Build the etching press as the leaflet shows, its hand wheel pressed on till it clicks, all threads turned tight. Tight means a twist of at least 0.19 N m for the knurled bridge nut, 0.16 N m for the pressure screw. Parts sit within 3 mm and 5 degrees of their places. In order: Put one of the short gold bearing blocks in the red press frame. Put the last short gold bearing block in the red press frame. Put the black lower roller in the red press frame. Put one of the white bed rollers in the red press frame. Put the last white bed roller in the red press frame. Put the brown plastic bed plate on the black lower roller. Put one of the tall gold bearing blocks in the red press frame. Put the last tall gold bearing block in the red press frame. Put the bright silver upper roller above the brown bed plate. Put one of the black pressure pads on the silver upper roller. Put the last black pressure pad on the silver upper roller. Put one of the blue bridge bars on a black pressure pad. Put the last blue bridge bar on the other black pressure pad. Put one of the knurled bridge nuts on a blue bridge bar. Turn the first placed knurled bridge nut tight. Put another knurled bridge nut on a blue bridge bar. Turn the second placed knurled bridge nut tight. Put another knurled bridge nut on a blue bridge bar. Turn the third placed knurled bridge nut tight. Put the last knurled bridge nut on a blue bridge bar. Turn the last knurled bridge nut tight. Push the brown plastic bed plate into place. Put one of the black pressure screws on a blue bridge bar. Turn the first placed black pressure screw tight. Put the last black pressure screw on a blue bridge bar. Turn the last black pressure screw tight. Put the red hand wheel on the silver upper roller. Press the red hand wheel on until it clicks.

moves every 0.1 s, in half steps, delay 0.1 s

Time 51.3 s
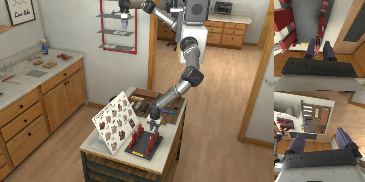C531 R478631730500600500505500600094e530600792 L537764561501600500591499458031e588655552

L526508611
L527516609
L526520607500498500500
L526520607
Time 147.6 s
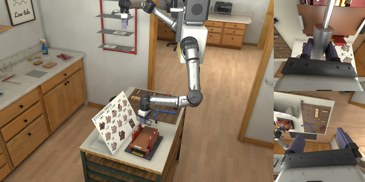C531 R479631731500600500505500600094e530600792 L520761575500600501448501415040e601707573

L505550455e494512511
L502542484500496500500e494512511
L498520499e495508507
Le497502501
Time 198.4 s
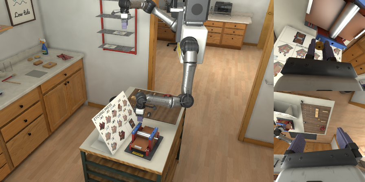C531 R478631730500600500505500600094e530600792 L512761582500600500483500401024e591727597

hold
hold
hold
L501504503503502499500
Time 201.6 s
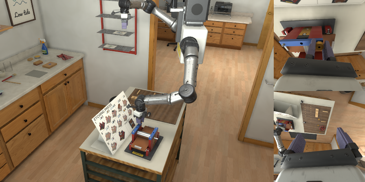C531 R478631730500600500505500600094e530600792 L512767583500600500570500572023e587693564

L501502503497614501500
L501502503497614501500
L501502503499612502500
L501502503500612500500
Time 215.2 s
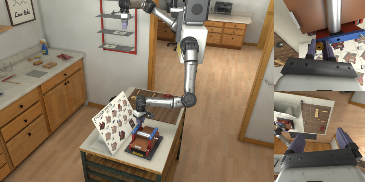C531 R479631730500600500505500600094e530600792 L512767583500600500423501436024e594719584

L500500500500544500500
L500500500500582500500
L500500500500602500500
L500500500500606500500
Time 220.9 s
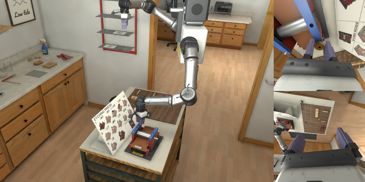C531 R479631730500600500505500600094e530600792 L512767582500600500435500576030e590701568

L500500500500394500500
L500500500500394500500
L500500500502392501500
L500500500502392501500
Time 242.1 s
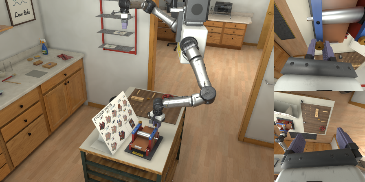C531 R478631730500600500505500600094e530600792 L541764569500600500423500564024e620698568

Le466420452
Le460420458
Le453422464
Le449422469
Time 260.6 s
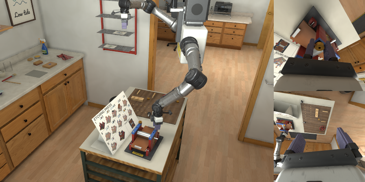C531 R479631730500600500505500600094e530600792 L541768569499600499531499405030e592660552

L502502501502394501500
L500500500502392501500
L500498500502392501500
L500500500502394501500
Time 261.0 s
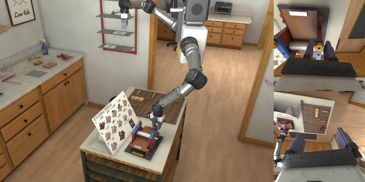C531 R479631730500600500505500600094e530600792 L541768569499600499589501455030e592660552

L500500500502394501500
L500500500502394501500
L500500500502394501500
L500500500502392501500
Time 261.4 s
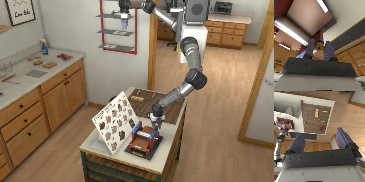C531 R479631730500600500505500600094e530600792 L541768569499600499595501530030e593660552

L500500500502392501500
L500500500502392501500
L500500500502394501500
L500500500502394501500
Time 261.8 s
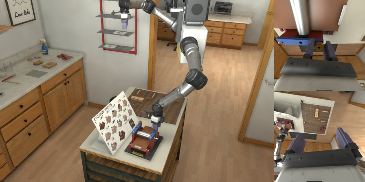C531 R479631730500600500505500600094e530600792 L541768569499600499545502589030e593660552

L500500500502394501500
L500500500502392501500
L500500500502394501500e508508501
L500500500502394501500
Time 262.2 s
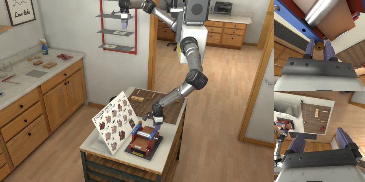C531 R479631730500600500505500600094e530600792 L541768569499600499469501595030e593661552

L502502501502394501500
L498500499502394501500
L500500500502400501500
L500500500502436501500
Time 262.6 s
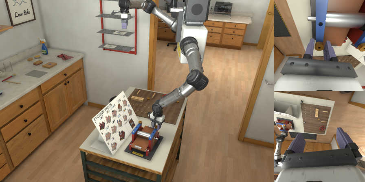C531 R478631730500600500505500600094e530600792 L541768569499600499411500546030e595662552

hold
L500500500500496500500
L500500500500500500470
hold
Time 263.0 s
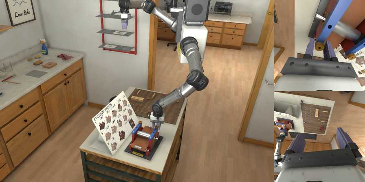C531 R479631730500600500505500600094e530600792 L541768569499600499402499518030e595662552

hold
hold
hold
hold
L500498500500508500500
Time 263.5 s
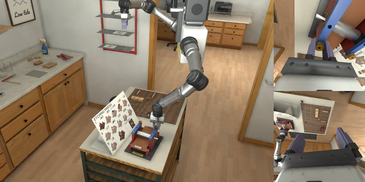C531 R478631730500600500505500600094e530600792 L541768569499600499402499519024e595662552

L500500500498544499500
L500500500498582499500
L500500500498602499500
L500500500498608499500
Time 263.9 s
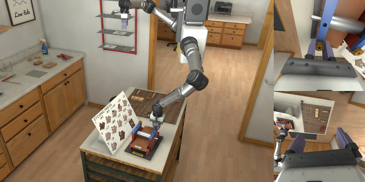C531 R478631730500600500505500600094e530600792 L541768569499600499412499547023e595662552

L500500500498608499500
L500500500496606501500
L500500500496608501500
L500500500496608499500
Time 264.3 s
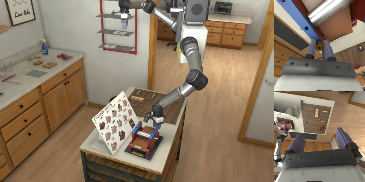C531 R478631730500600500505500600094e530600792 L541768569499600500471500596024e594661552

L500500500496608499500
L500500500496606499500
L499500502496606499500
L499500502497606501500
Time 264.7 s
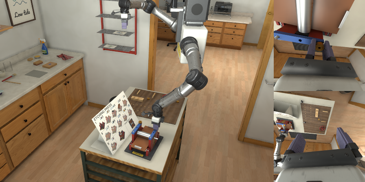C531 R479631730500600500505500600094e530600792 L541768569499600500547501588023e593661552

L499500502497608501500
L499500502497608501500
L499500502497608501500
L499500502497606501500
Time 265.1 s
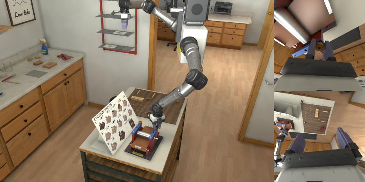C531 R478631730500600500505500600094e530600792 L541768569499600499596501529023e593661552

L501500503497608501500
L501500503497608501500
L501500503498608499500
L501500503498606499500
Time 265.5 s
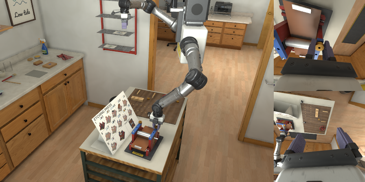C531 R478631730500600500505500600094e530600792 L541768569499600499588501452023e593661552

L501500503498606499500
L501500503496608499500
L502500501496608499500
L502500501498600499510
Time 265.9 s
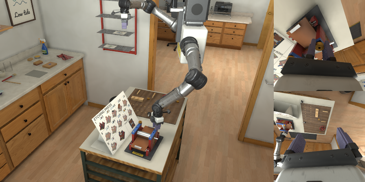C531 R478631730500600500505500600094e530600792 L541768569499600499529500404024e592660552

L502500501498562499507
L502500501498524499500
hold
hold
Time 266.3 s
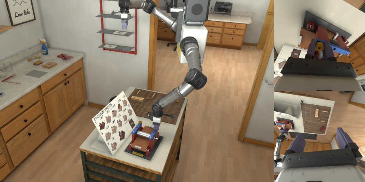C531 R479631730500600500505500600094e530600792 L541768569499600500481499402030e592660552

hold
hold
hold
L500500500500456500500
L500500500502412501500
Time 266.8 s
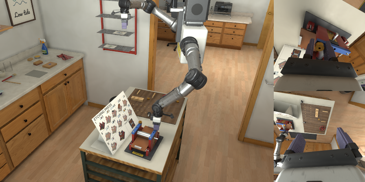C531 R479631730500600500505500600094e530600792 L541768569499600499484499401030e592660552

L500500500502394501500
L498498499502394501500
L500500500502394501500
L500500500502392501500
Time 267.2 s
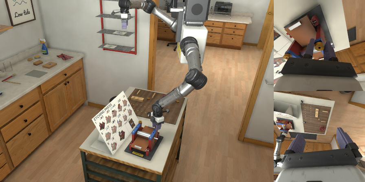C531 R478631730500600500505500600094e530600792 L541768569499600499557500418030e592660552

L500500500502392501500
L498498499502392501500
L500500500503394499500
L500500500503394499500
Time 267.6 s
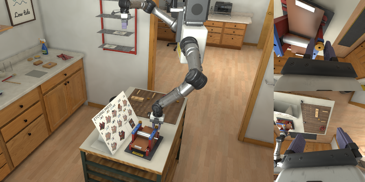C531 R479631730500600500505500600094e530600792 L541768569499600499598501483030e593660552

L500500500502394501500
L500498500500394500500
L500498500502394501500
L499500502502392501500
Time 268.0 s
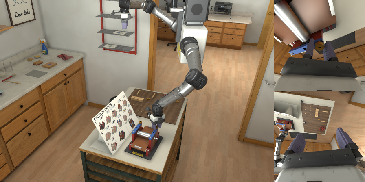C531 R479631730500600500505500600094e530600792 L541768569499600499582501557030e593660552

L500500500502392501500
L500500500502394501500
L498500499502394501500
L500500500502392501500
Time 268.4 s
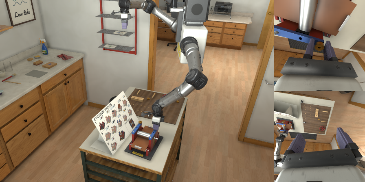C531 R479631730500600500505500600094e530600792 L541768569499600499518501598030e593660552

L500500500502392501500
L500498500502394501500
L498500499502394501500
L500500500502392501500
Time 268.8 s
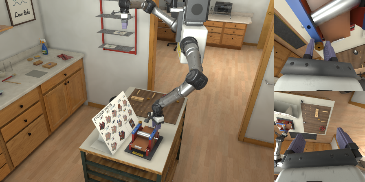C531 R478631730500600500505500600094e530600792 L541767569499600499443500582030e593661552

L500500500502392501500
L500498500502400501500e506504500
L500500500502436501500
hold
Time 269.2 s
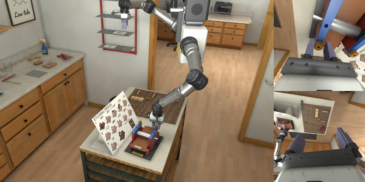C531 R478631730500600500505500600094e530600792 L541767569499600499403499523030e594661552

hold
L498498499500500500470
L500500500
L500500500
hold
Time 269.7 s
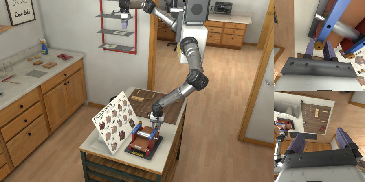C531 R478631730500600500505500600094e530600792 L541767569499600499402499519030e594662552

hold
hold
L498500499500508500500
L498500499500544500500
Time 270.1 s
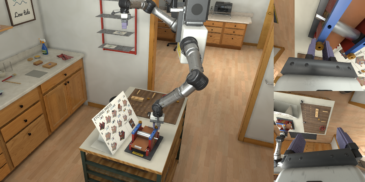C531 R479631730500600500505500600094e530600792 L541767569499600499402499519024e594662552

L498500499498584499500
L497500501498604499500
L498500499497608501500
L498500499497608501500
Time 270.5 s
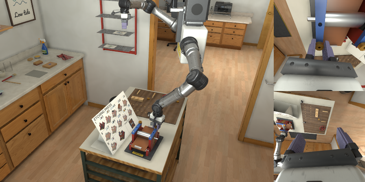C531 R479631730500600500505500600094e530600792 L541768569499600500423500563023e594661552

L498500499497608501500
L498500499498606499500
L498500499496606501500
L498500499496608501500
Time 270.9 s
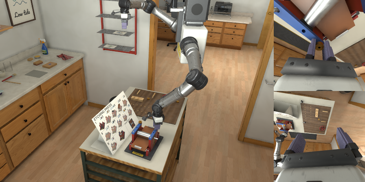C531 R479631730500600500505500600094e530600792 L541768569499600500490499600023e593661552

L498500499496608501500
L498500499496608501500
L498500499496606501500
L498500499497606501500
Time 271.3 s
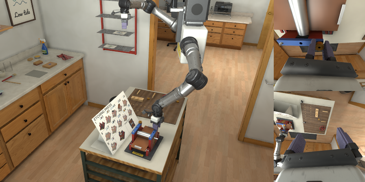C531 R479631730500600500505500600094e530600792 L541768569499600500564500577023e593661552

L498500499497608501500
L498500499497608501500
L498500499497606501500
L498500499497606501500
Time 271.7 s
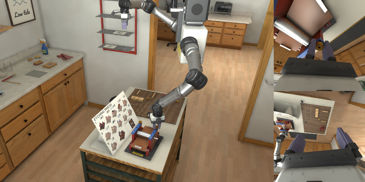C531 R479631730500600500505500600094e530600792 L541768569500600500600500509023e593660552

L498500499497608501500
L498500499497606501500
L496500499497608501500
L496500499497608501500
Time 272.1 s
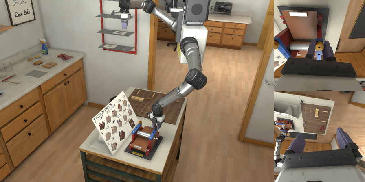C531 R479631730500600500505500600094e530600792 L541768569500600500577500436023e592660552

L496500499497608501500
L496500499497606501500
L496500499497600501510
L496500499497562501507
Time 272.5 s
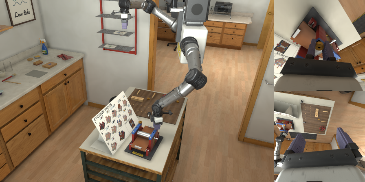C531 R479631730500600500505500600094e530600792 L541768569500600500509500400023e592660552

L496500499497524501500
hold
hold
hold
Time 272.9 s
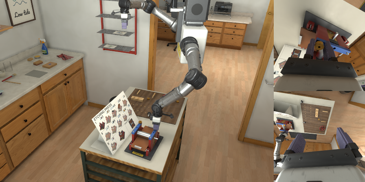C531 R478631731500600500505500600094e530600792 L541768569499600500480499402031e592660552

L502500501
hold
hold
hold
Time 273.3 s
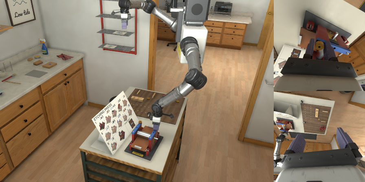C531 R479631730500600500505500600094e530600792 L541768569499600499481499402030e592660552

L500500500500456500500
L500500500502412501500
L500500500502394501500
L500500500502394501500
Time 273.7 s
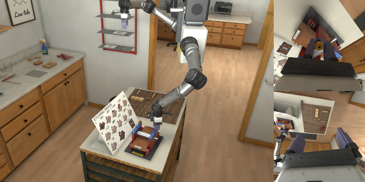C531 R479631730500600500505500600094e530600792 L541768569499600499521499402030e592660552

L500500500502394501500
L500502500500394500500
L500500500500392500500
L500500500502392501500
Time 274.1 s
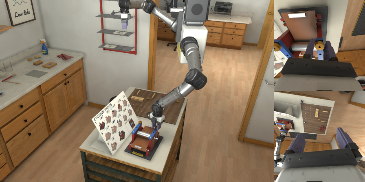C531 R478631730500600500505500600094e530600792 L541768569499600499584500446030e592660552

L500500500502394501500
L500500500502394501500
L501500503502392501500
L500500500502394501500
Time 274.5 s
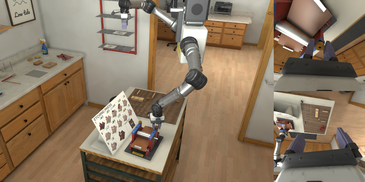C531 R479631730500600500505500600094e530600792 L541768569499600499598501521030e593661552

L500500500502394501500
L500500500502392501500
L500500500502392501500
L500500500502394501500
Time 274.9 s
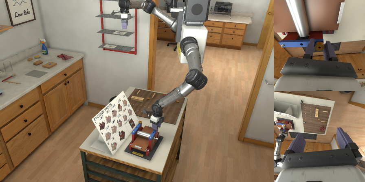C531 R479631730500600500505500600094e530600792 L541768569499600499554501584030e593661552

L500500500502394501500
L500500500502394501500
L500500500503392499500
L500500500503400499500
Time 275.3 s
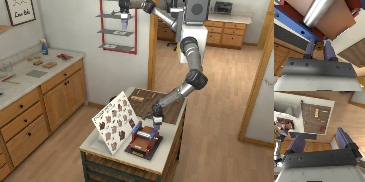C531 R479631730500600500505500600094e530600792 L541768569499600499479500598030e593661552

L500500500500438500500
L500500500500476500500
hold
L500500500500500500470
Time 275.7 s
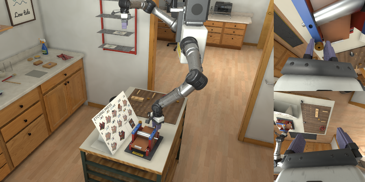C531 R479631730500600500505500600094e530600792 L541768569499600500443500582030e593661552

hold
hold
hold
hold
hold
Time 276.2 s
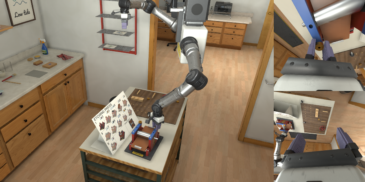C531 R479631730500600500505500600094e530600792 L541768569499600499444500583024e593661552

L500500500500508500500
L500500500500544500500
L500500500500584500500
L500500500498602499500
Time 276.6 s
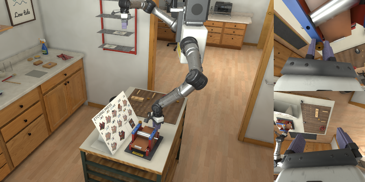C531 R478631730500600500505500600094e530600792 L541768569499600500463500593023e593661552

L500500500498606499500
L500500500497608501500
L500500500497608501500
L500500500496608501500
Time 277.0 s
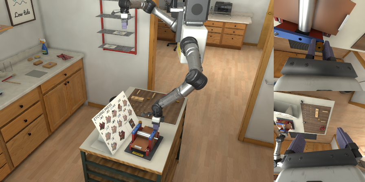C531 R478631730500600500505500600094e530600792 L541768569499600500539500592023e593661552

L499500497496608501500
L499500497496608501500
L499500497497608501500
L499500497497608501500
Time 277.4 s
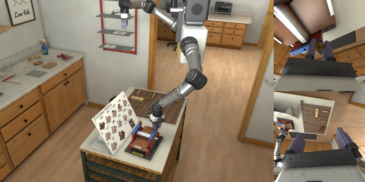C531 R479631731500600500505500600094e530600792 L541768569500600500593500537023e593661552

L499500497497606501500
L499500497496606501500
L497500497496608501500
L496500499497610501500
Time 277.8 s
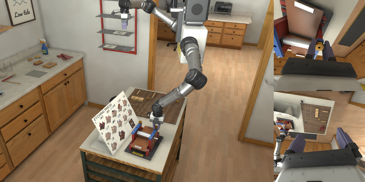C531 R479631731500600500505500600094e530600792 L541768569500600499593500462024e592660552

L496500499497604501500
L497500501499568502500
L499500502500528500500
hold
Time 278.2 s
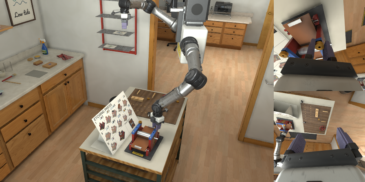C531 R479631730500600500505500600094e530600792 L541768569499600499556500417025e592660552

hold
L499500502500500500510
hold
hold
hold
